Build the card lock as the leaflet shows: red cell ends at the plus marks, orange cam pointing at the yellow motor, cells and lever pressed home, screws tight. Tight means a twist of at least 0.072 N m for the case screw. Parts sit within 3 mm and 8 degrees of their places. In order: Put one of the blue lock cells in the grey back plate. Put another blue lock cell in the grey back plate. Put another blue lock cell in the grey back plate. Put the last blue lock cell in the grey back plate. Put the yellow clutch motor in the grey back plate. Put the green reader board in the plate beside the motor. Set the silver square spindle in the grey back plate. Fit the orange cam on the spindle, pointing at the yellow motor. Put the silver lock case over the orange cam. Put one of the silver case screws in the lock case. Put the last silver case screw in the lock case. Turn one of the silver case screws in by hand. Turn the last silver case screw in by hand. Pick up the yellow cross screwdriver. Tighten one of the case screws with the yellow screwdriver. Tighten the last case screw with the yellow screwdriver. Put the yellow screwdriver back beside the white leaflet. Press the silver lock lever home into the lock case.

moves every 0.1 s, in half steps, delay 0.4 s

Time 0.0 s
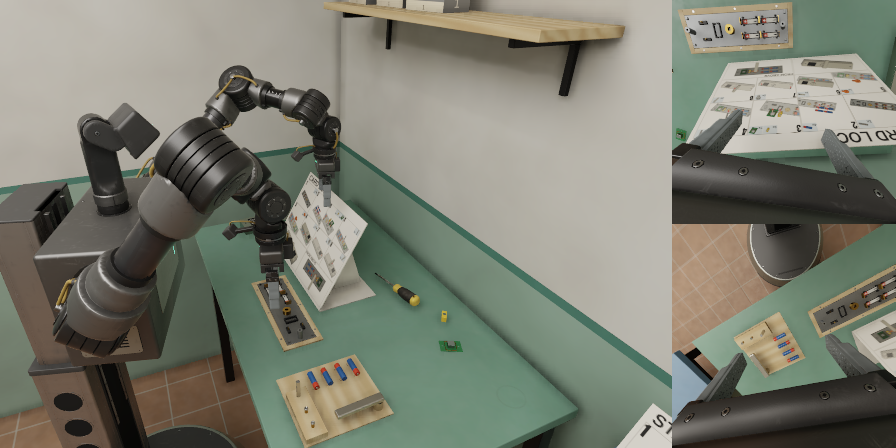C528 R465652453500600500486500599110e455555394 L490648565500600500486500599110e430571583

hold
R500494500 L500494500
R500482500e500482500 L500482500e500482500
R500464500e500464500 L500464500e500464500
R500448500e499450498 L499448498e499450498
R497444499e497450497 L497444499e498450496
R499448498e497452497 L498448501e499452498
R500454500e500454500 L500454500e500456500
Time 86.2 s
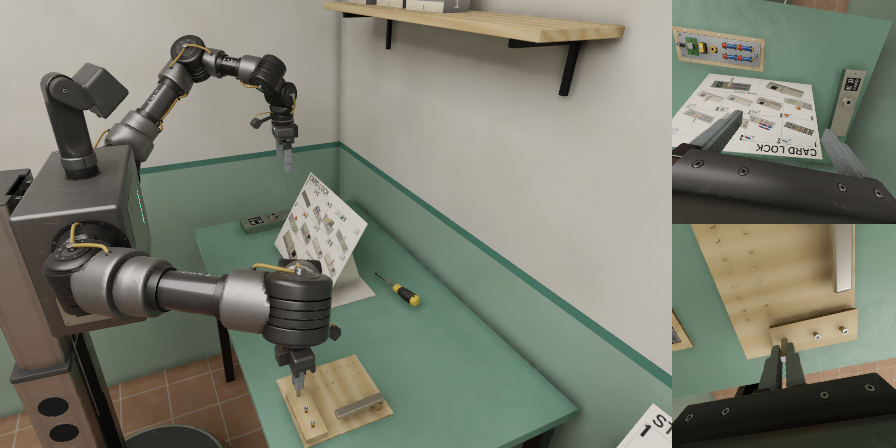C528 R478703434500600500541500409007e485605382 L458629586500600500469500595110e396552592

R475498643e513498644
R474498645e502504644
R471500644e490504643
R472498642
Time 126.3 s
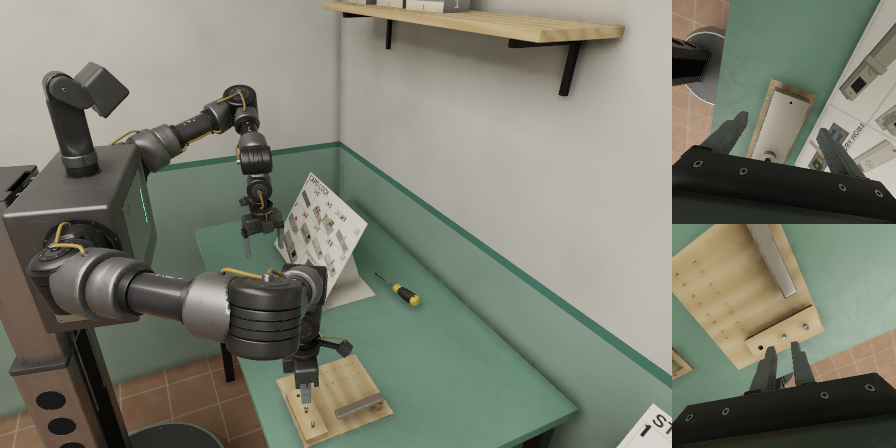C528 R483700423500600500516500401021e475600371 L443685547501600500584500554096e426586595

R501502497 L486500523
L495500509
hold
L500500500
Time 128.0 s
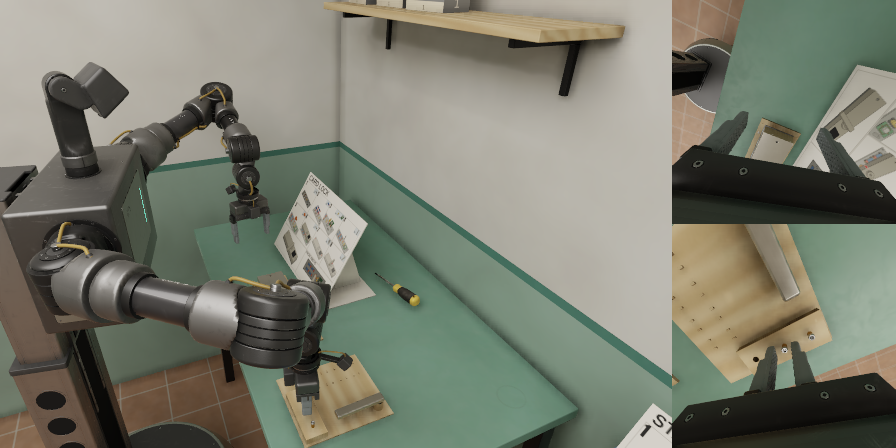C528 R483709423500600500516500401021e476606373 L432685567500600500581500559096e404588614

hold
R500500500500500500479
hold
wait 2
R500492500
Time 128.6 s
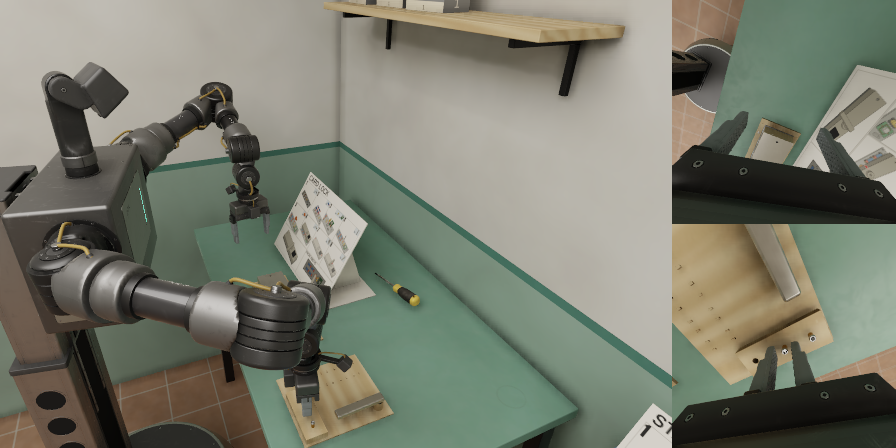C528 R483710423500600500516500401021e476607373 L432685567500600500581500559096e404588614

R500480500
R500460500
R497440499
R497440499
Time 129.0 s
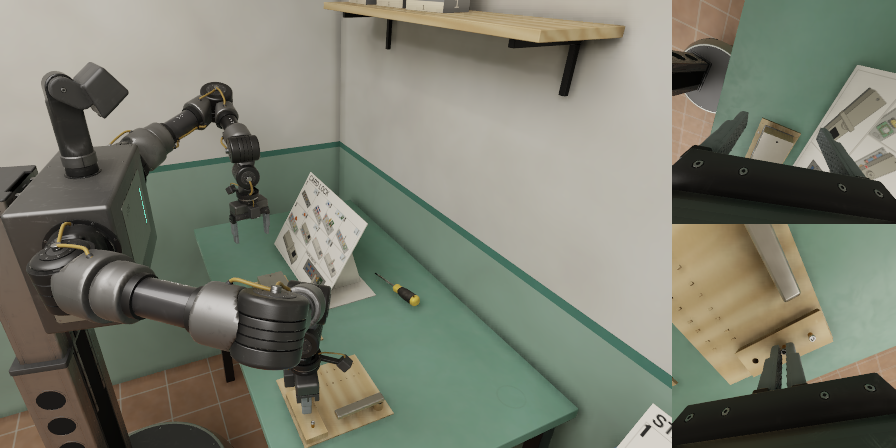C528 R483710423500600500516500401008e476607373 L432685567500600500581500559096e404588614

R500458500
R500480500
hold
hold
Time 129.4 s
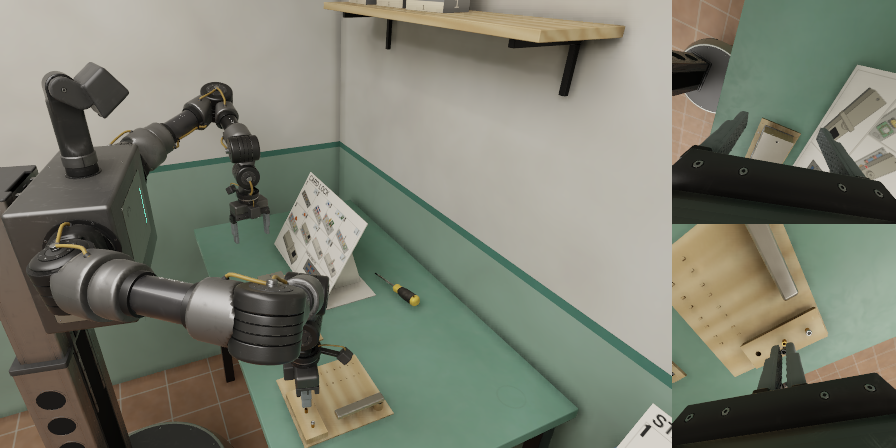C528 R483703423500600500516500401008e475602371 L432685567500600500581500559096e404588614

R500500500
hold
B500500501
B500500509
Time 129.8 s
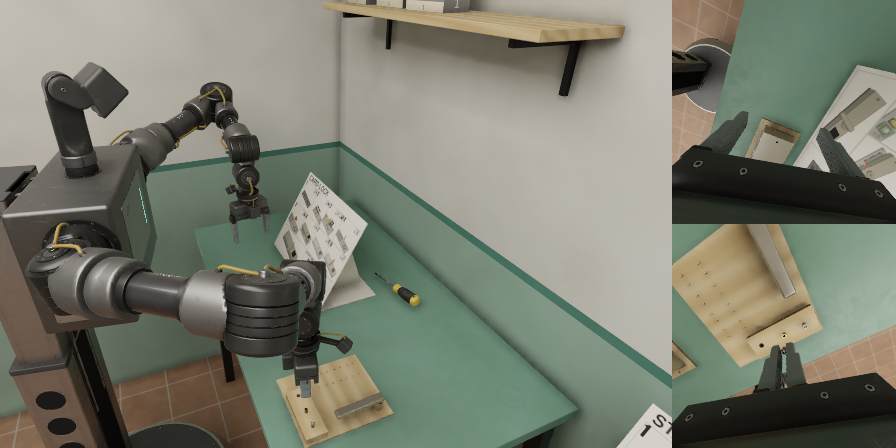C528 R483697423500600500516500401008e474599370 L432685567500600500581500559096e404588614

B500500525
L499500503 B500500542
R500498504 B500500555
R500498506 L495500504 B500500563
L496500502 B500500567
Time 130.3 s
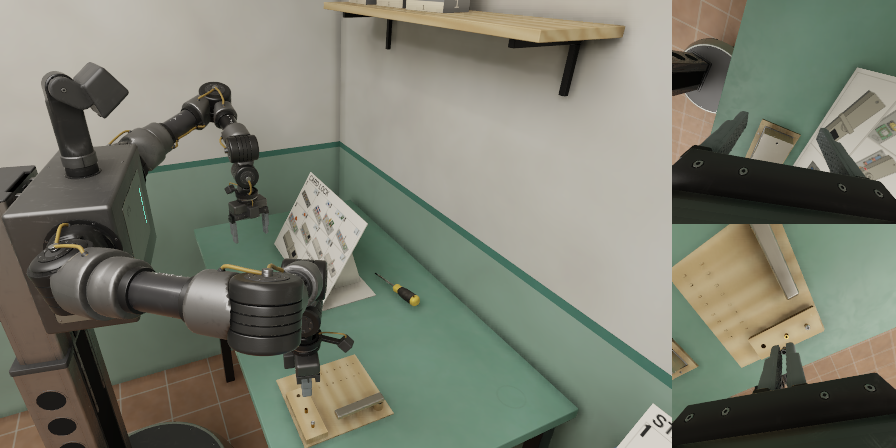C528 R484697425500600500518500402008e475599371 L430684568500600500580500560096e403588614

B500500564
R499500498 B500500556
B500500542
B500500526
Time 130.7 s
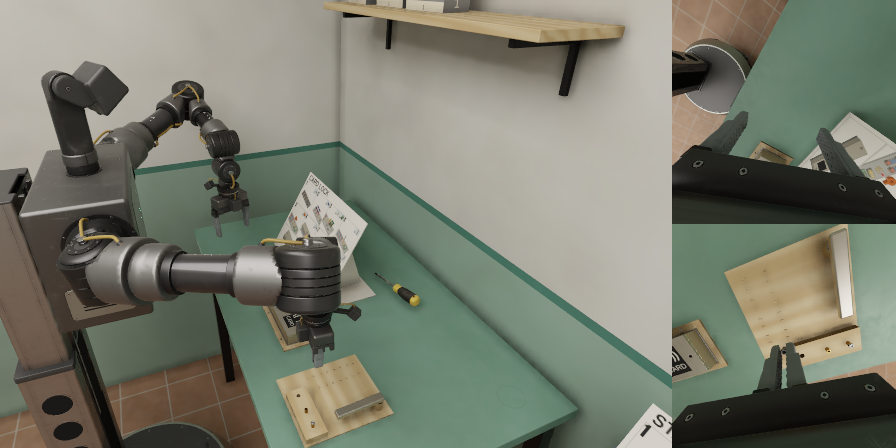C528 R489697448500600500534500406008e488599391 L411685580500600500568500573096e379588620

R500500496 L504500498 B500500510
hold
L503498497
hold
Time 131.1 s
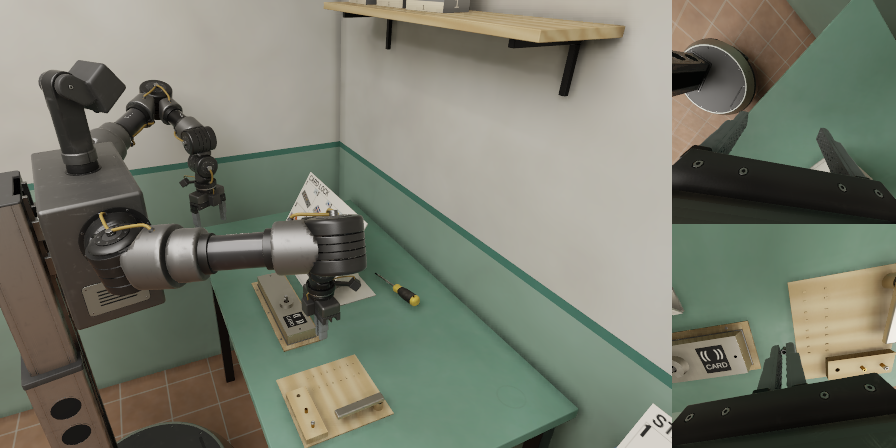C528 R490697468500600500548500412008e499599415 L393685587501600500557500582096e353588622

hold
R497494503
R495488509500498500500
R482484534500496500500
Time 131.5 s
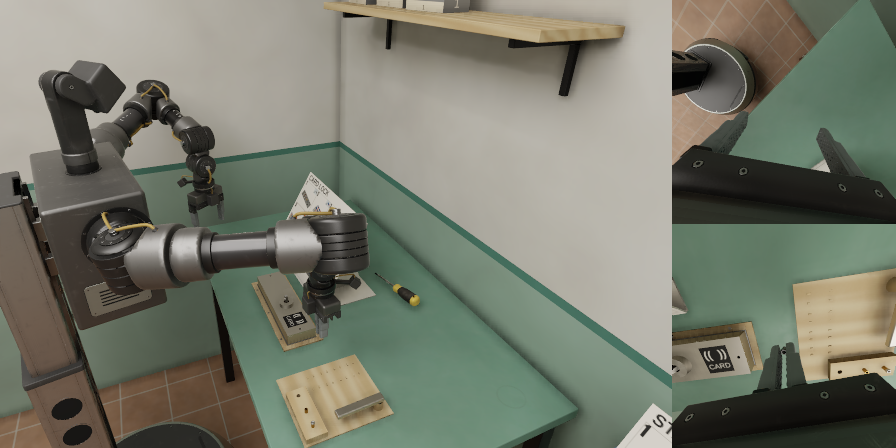C528 R491697469500600500549500413008e500599417 L393684587500600500556500583096e350588621

R465486562500494500500
R450490592500492500500
R439496612500490500500
R434498623500486500500e478498635
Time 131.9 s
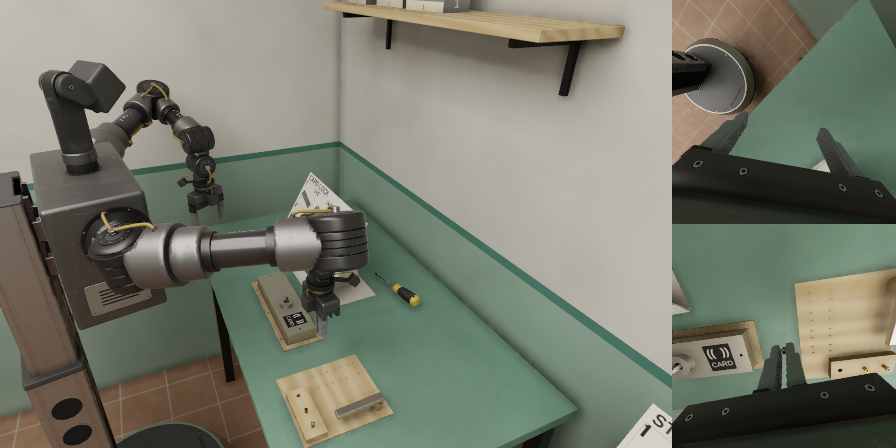C528 R490696470500600500549500413008e500598417 L393684587500600500556500583096e351588621

R434500623500486500500e466498638
R435500620500486500500e459500630
R433500619503486501500e451506622
R432500624503486501500
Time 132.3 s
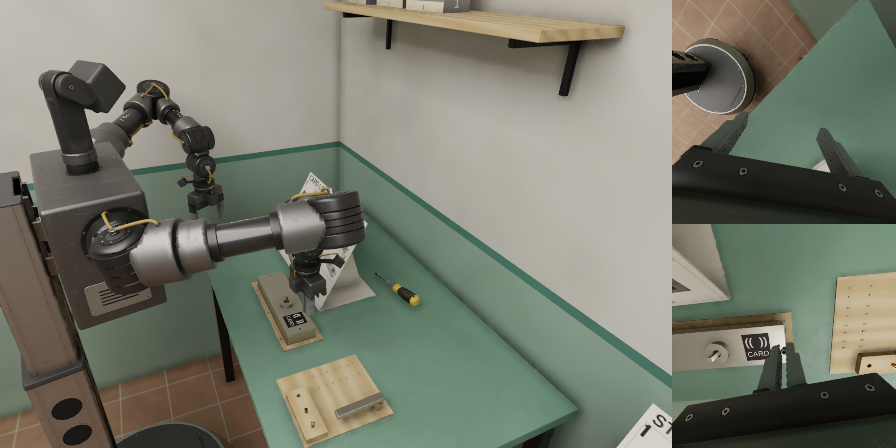C528 R480694489500600500555500416008e499597435 L393685587500600500556500583096e351588621

R433500621502486499500
R433500621500486500500
R433502621502488499500
R438512610502490499500
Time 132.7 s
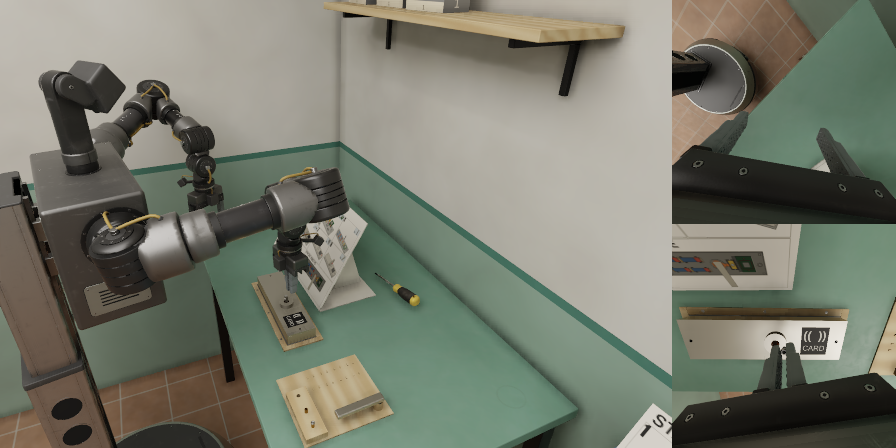C528 R466694513500600500563500422008e491597461 L393684587500600500556500583096e351588621

R448522593502490499500
R467532561
R484536530502496499500
R498528510
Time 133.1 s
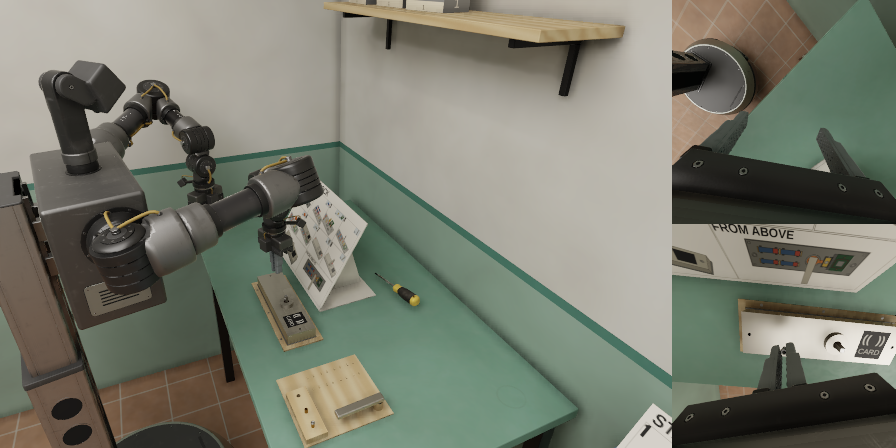C528 R453695537500600500569500428008e477600484 L393685587500600500556500583096e351588621

R503516501
R502506499500500500500
hold
R500502500
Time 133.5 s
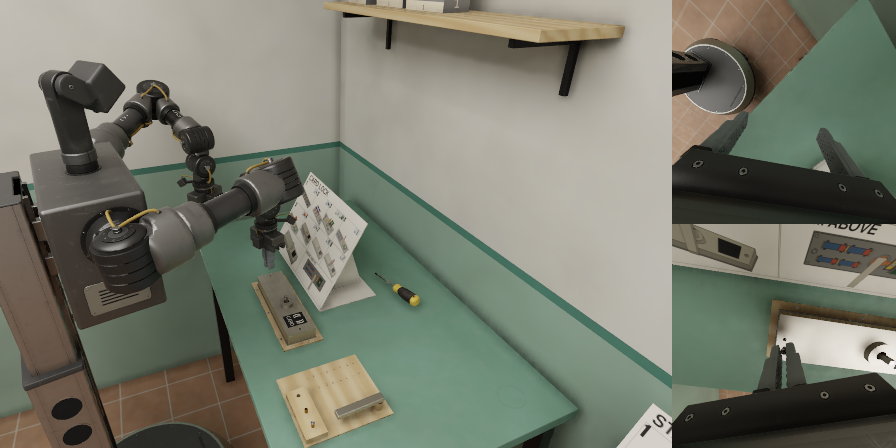C528 R447701548500600500572500431008e466605495 L393685587501600500556500583096e351588621

hold
hold
hold
hold
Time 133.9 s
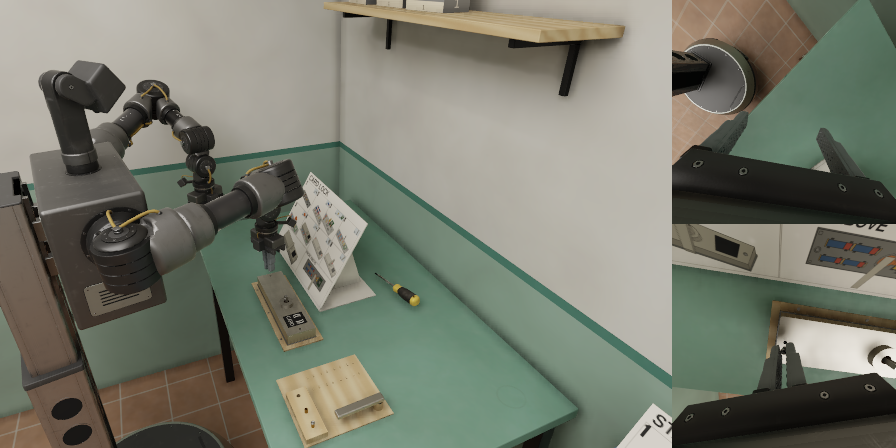C528 R447702548500600500572500431008e465607496 L393685587501600500556500583096e351588621

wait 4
R501504497
R500510496
R500516496
R499518498
R500518500
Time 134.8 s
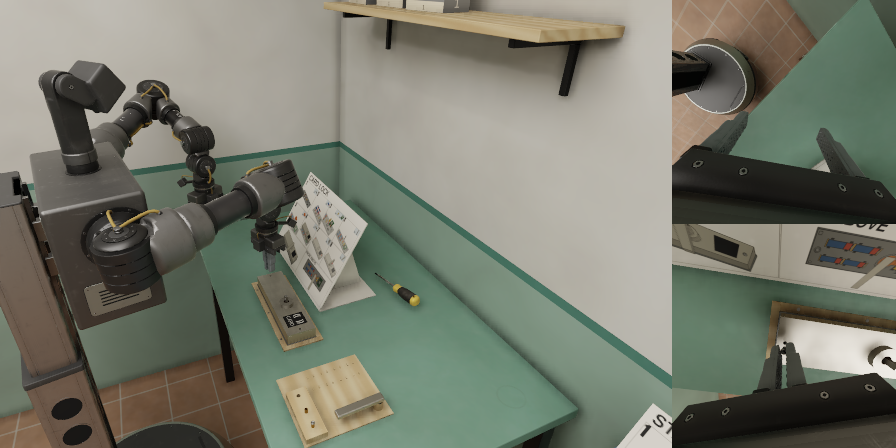C528 R447703548500600500572500431008e465607496 L393685587500600500556500583096e351588621

R500516500
R500510500
R500506500
hold
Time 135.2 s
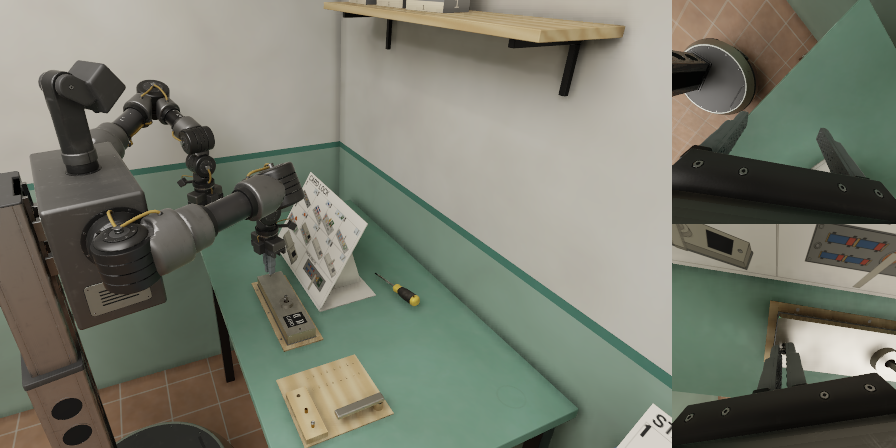C528 R447705548500600500572500431008e465609496 L393685587500600500556500583096e351588621

hold
R499500498500500500510
R499500498500500500509
hold
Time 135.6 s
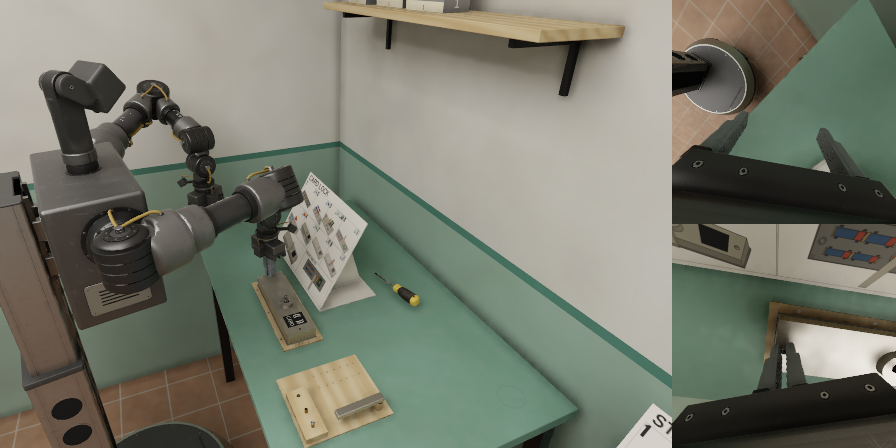C528 R447707548500600500572500431008e465610496 L393685587500600500556500583096e351588621

R500500500
hold
hold
hold
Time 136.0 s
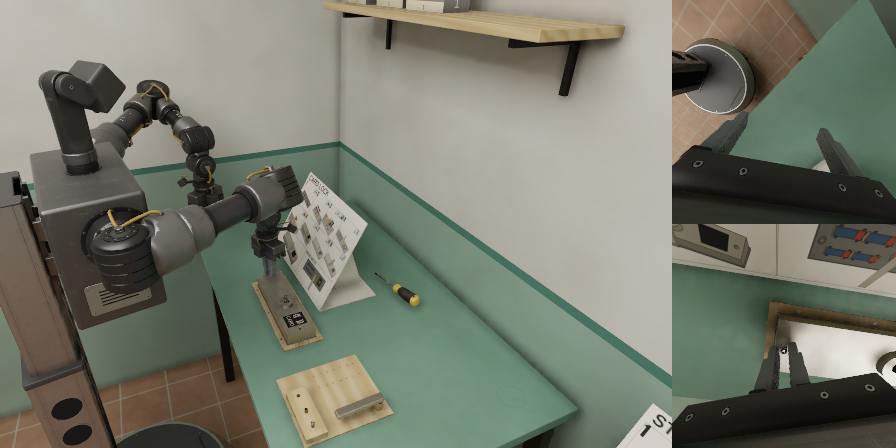C528 R447708548500600500572500431018e465610496 L393685587500600500556500583096e351588621

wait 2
R500488500
R501472497500498500500e503474497
R505454485500492500500e515454485
R511446463500484500503
R522456428500476500500
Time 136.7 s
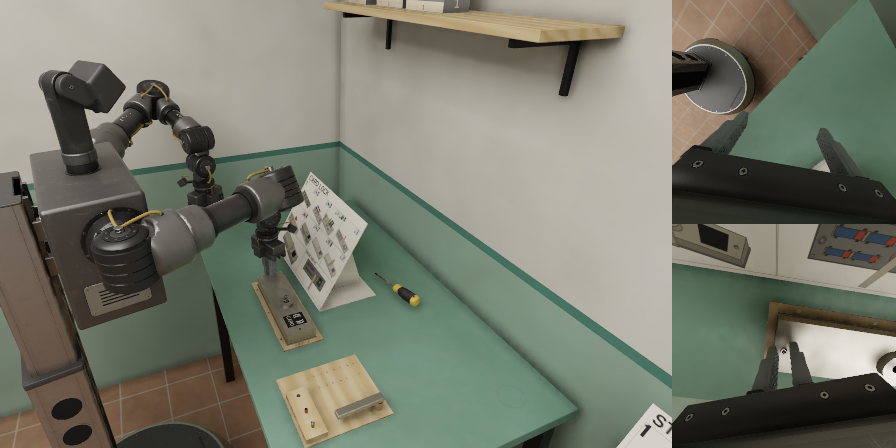C528 R447707548500600500572500431017e465610496 L393685587500600500556500583096e351588621

R532472396498466501500
R538488374499460503500
R538496367499456503500
R540500366500452500500
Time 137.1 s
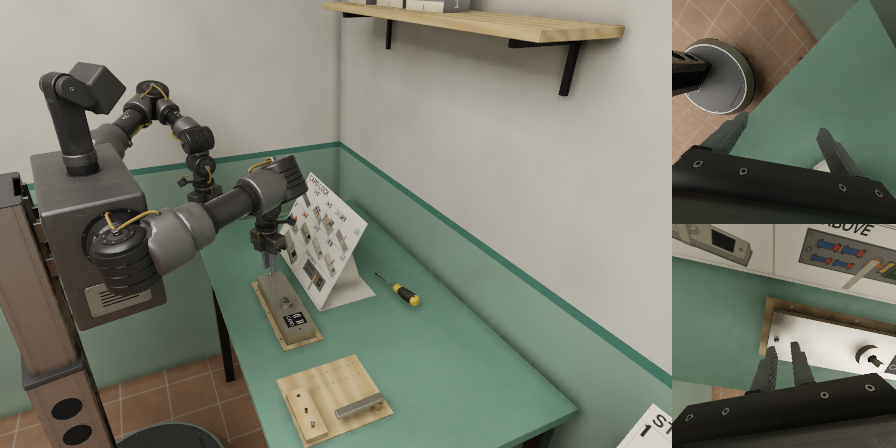C528 R449699543500600500577500436020e468603493 L393685587501600500556500583096e350588621

R540500366500450500500
R539500365498448501500e554480391
R539500365498448501500e546480388
R539502365498448501500
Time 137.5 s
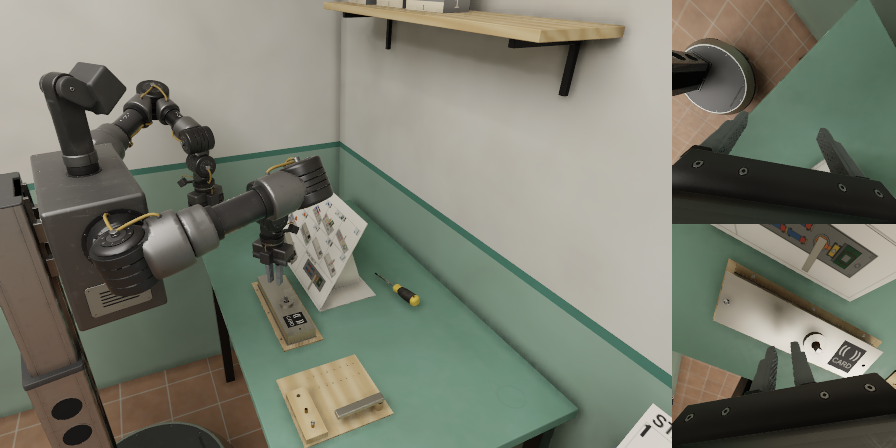C528 R456696519500600500591500460020e482597476 L393685587500600500556500583096e350588621

R540502366498448501500
R540500366498448501500
R538500367500448500500
R539500365500448500500e509522334
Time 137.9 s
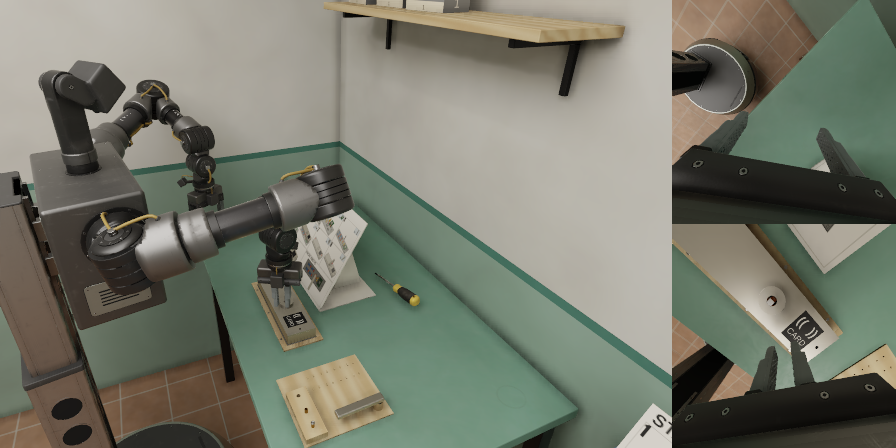C528 R464696493500600500600500494020e493593455 L393684587500600500556500583096e351588621

R540500366499448498500
R541500364497448499500
R538500367498450501500e461526328
R538500367498452501500e444534324
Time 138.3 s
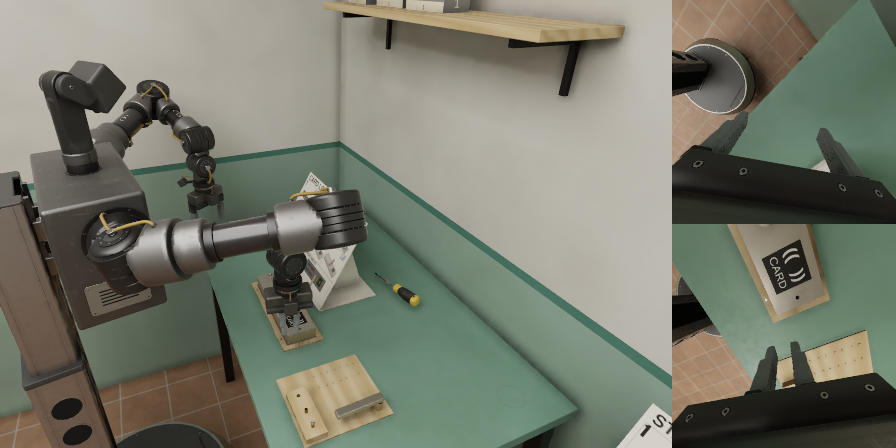C528 R471696467500600500596500529020e499593427 L393685587500600500556500583096e351588621

R537500370500456500500
R536502374499460498500
R533504391499466498500
R523512425497476499500
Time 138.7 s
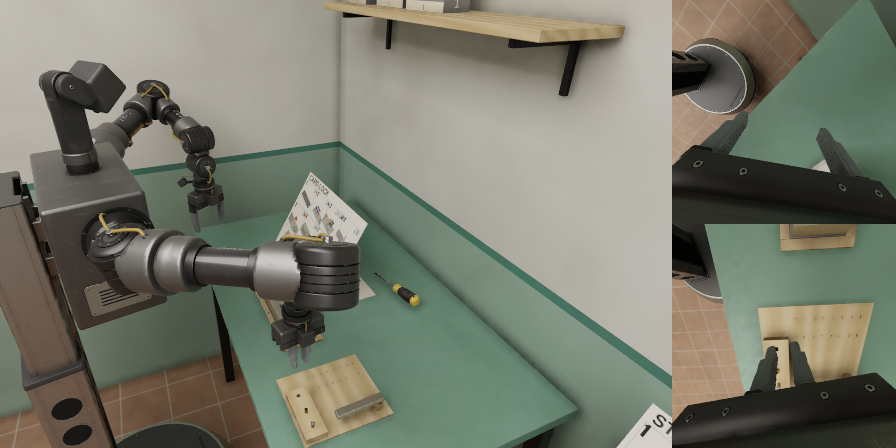C528 R479696440500600500580500560020e495598393 L393685587500600500556500583096e351588621

R514520460498486501500
R507518486
R503512497
hold
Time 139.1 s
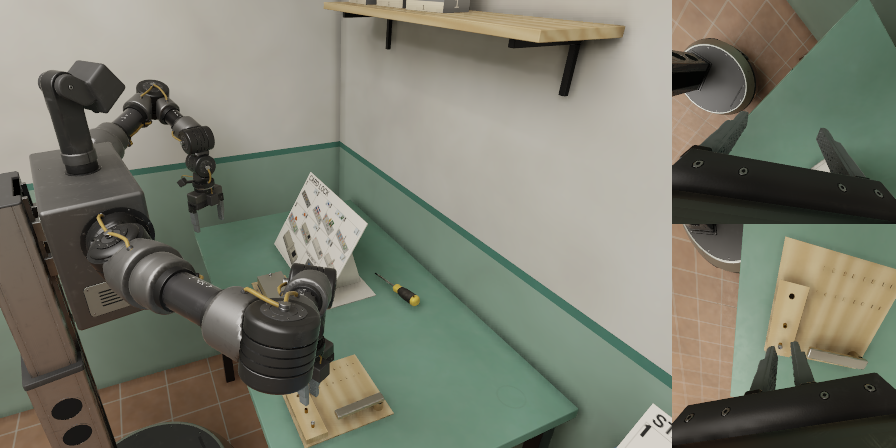C528 R486697417500600501562499578020e480605363 L393684586501600500556500583096e351588621

hold
R500500500
hold
hold
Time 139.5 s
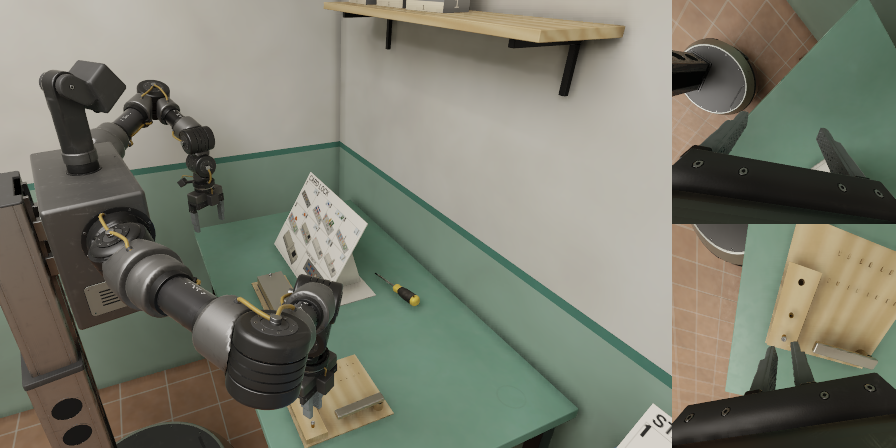C528 R487700414500600500559500581020e477608359 L393685587500600500556500583096e351588621

hold
hold
hold
hold
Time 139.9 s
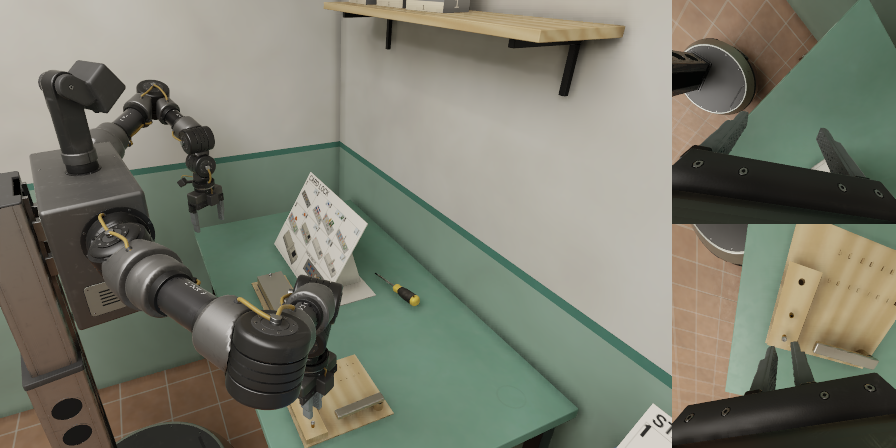C528 R487700413500600500559500581020e477608359 L393685587500600500556500583096e351588621

R500502500
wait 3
R500506500
R500516500500498500500
R500532500
R500542500
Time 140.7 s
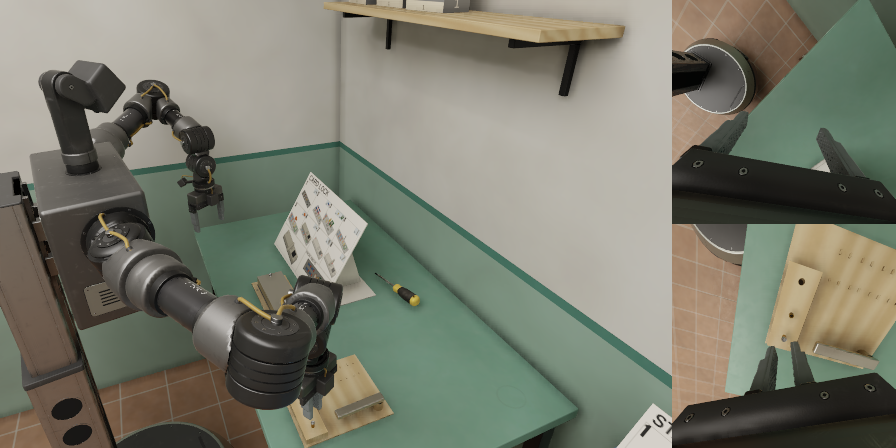C528 R487701413500600500559500581020e477608359 L393684587500600500556500583096e351588621

R500538500
R500526500
R498514501
Re496510495
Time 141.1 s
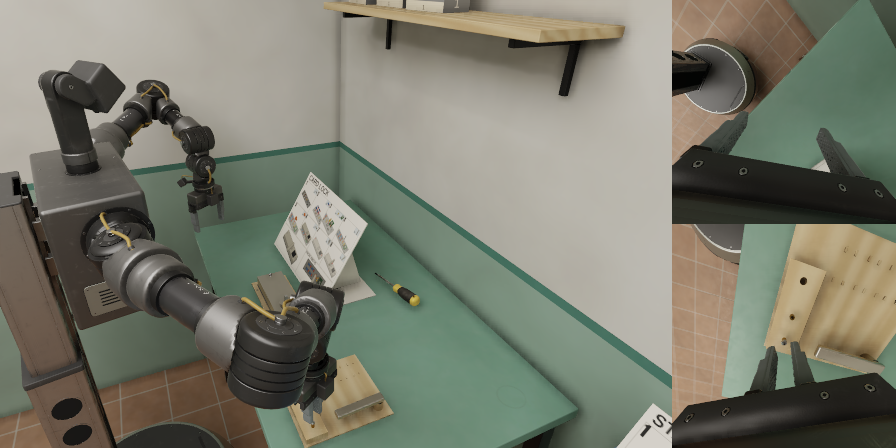C528 R487705413500600500558500581020e478609360 L393684587500600500556500583096e351588621

R500502500
hold
hold
hold
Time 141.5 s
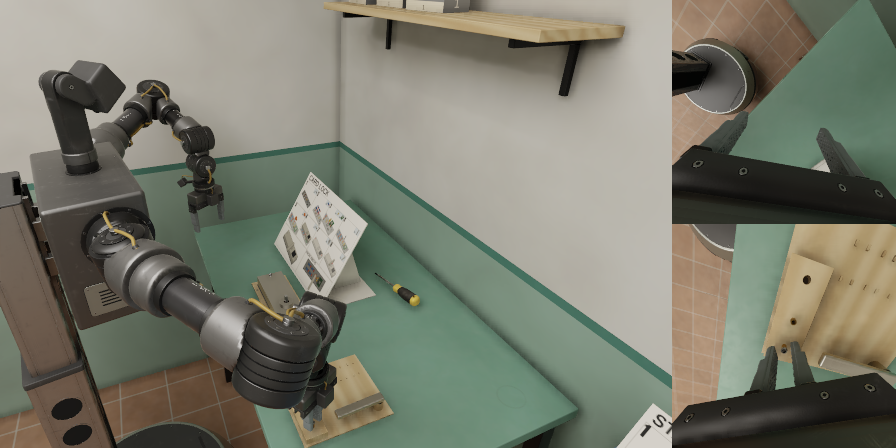C528 R487710414500600500558500581020e479610361 L393684587500600500556500583096e351588621

R500500500499500498480
hold
hold
hold
hold
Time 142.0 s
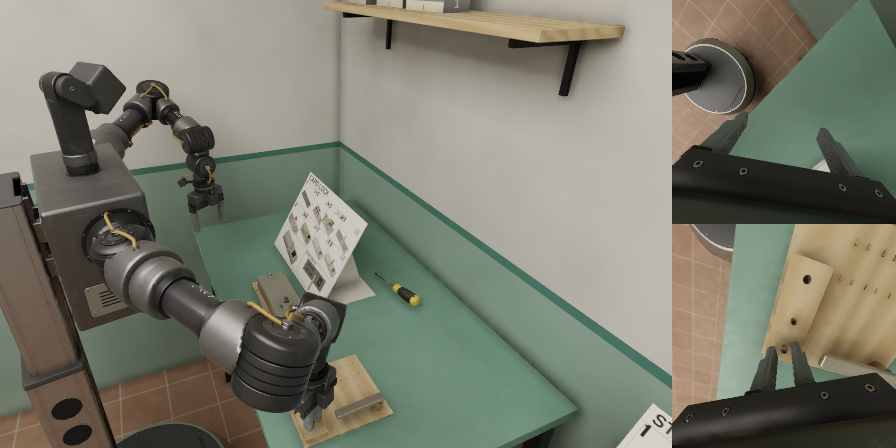C528 R487710413500600500558500581020e479612361 L393684587500600500556500583096e350588621

hold
R500498500
R500488500
R499476503
R495464515500492500500
R493460535500484500500
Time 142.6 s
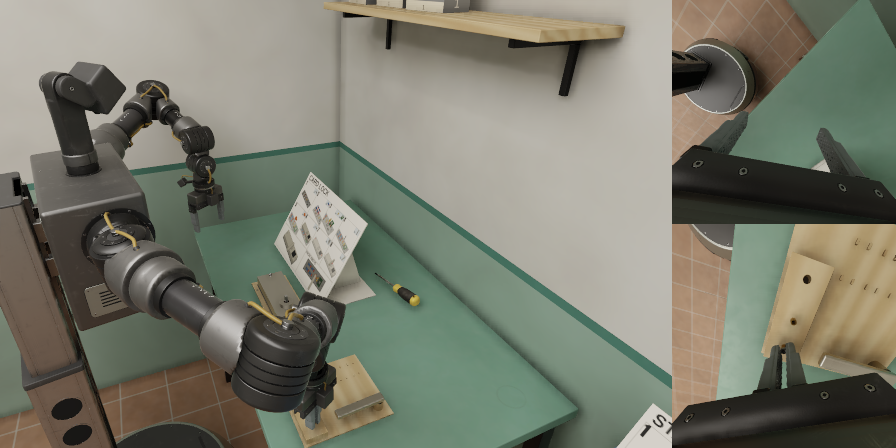C528 R487710413501600500558500581008e479612361 L393685587500600500556500583096e350588621

R488468574500472500500
R485482608500462500500
R480494628499454503500
R479498632501452502500
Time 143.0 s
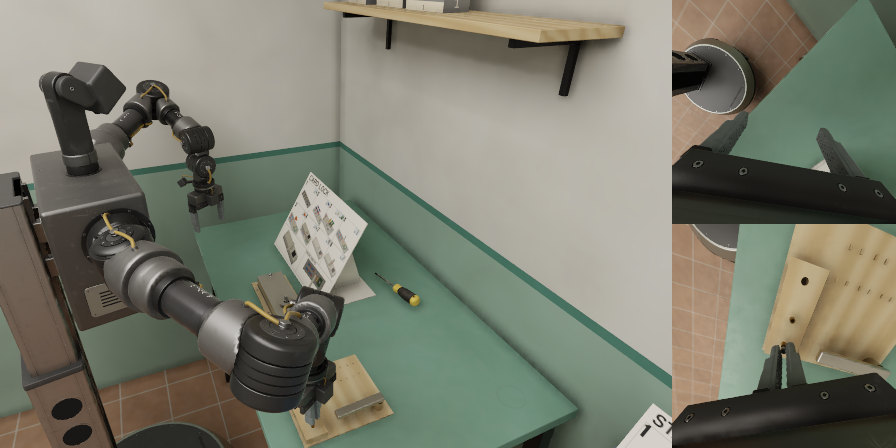C528 R487706414501600500557500582008e479611361 L393684587500600500556500583096e351588621

R477500633501450502500
R477500633502448499500e544488653
R477498633502448499500e531490652
R477498633500448500500e517492651
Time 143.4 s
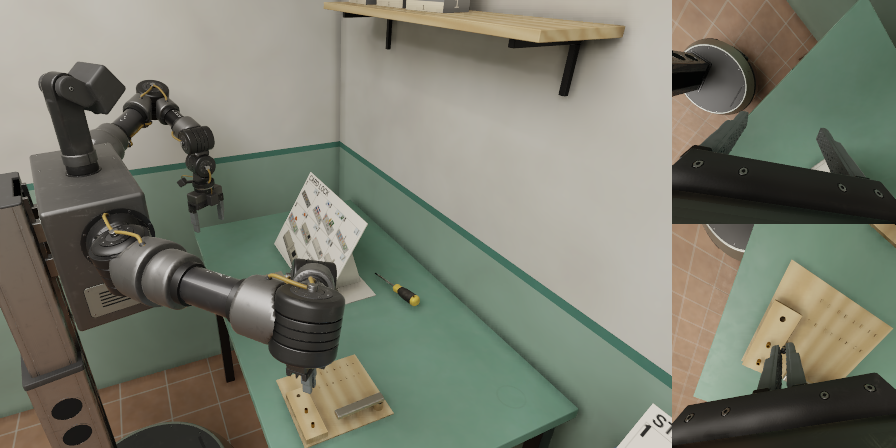C528 R484702433501600500535500593008e491607379 L393684587500600500556500583096e351588621

R477500631500452500500
R478500624500458500500
R483500594502470499500
R490502558502482499500
